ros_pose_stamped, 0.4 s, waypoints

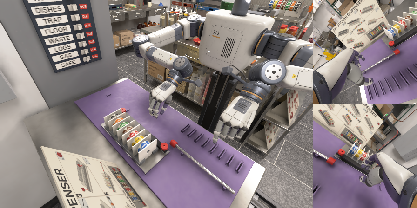R 576 0 108, 24 0 -97, 97 0 24, 26, tips 15 26 125, 24 67 126, 6 68 125, -10 40 66, -21 39 60. L 539 255 171, 5 0 -100, -100 -1 -5, 46, tips 15 -5 125, 15 -88 125, 6 -44 74, -10 -40 66, -21 -39 59. Base. Camera 930 323 568, -55 -53 -65, -71 70 4
right_pose: {position: {x: 0.5759, y: 0.0000, z: 0.1077}, orientation: {x: 0.703, y: 0.701, z: 0.086, w: 0.087}}
right_gripper: {position: 0.0264}
right_thumb: {thumb_x: 0.0149, thumb_y: 0.0261, thumb_z: 0.1245}
right_index: {index_x: 0.0237, index_y: 0.0674, index_z: 0.1255}
right_middle: {middle_x: 0.0065, middle_y: 0.0676, middle_z: 0.1248}
right_ring: {ring_x: -0.0098, ring_y: 0.0402, ring_z: 0.0664}
right_little: {little_x: -0.0215, little_y: 0.0389, little_z: 0.0600}
left_pose: {position: {x: 0.5386, y: 0.2546, z: 0.1715}, orientation: {x: -0.709, y: 0.705, z: -0.018, w: 0.017}}
left_gripper: {position: 0.0459}
left_thumb: {thumb_x: 0.0153, thumb_y: -0.0052, thumb_z: 0.1245}
left_index: {index_x: 0.0152, index_y: -0.0882, index_z: 0.1254}
left_middle: {middle_x: 0.0062, middle_y: -0.0439, middle_z: 0.0744}
left_ring: {ring_x: -0.0098, ring_y: -0.0400, ring_z: 0.0659}
left_little: {little_x: -0.0214, little_y: -0.0388, little_z: 0.0594}
base: {forward: 0.0000, left: 0.0000, turn_left: 0.000}

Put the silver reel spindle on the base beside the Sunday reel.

right_pose: {position: {x: 0.5872, y: 0.1032, z: 0.0879}, orientation: {x: 0.697, y: 0.697, z: 0.118, w: 0.120}}
right_gripper: {position: 0.0261}
right_thumb: {thumb_x: 0.0148, thumb_y: 0.0259, thumb_z: 0.1245}
right_index: {index_x: 0.0238, index_y: 0.0671, index_z: 0.1256}
right_middle: {middle_x: 0.0065, middle_y: 0.0675, middle_z: 0.1246}
right_ring: {ring_x: -0.0098, ring_y: 0.0395, ring_z: 0.0658}
right_little: {little_x: -0.0207, little_y: 0.0390, little_z: 0.0597}
left_pose: {position: {x: 0.4949, y: 0.3488, z: 0.1819}, orientation: {x: -0.708, y: 0.706, z: 0.000, w: 0.002}}
left_thumb: {thumb_x: 0.0155, thumb_y: -0.0048, thumb_z: 0.1246}
left_index: {index_x: 0.0152, index_y: -0.0880, index_z: 0.1254}
left_middle: {middle_x: 0.0062, middle_y: -0.0439, middle_z: 0.0745}
left_ring: {ring_x: -0.0098, ring_y: -0.0398, ring_z: 0.0659}
left_little: {little_x: -0.0212, little_y: -0.0388, little_z: 0.0595}
base: {forward: 0.0000, left: 0.0001, turn_left: 0.000}
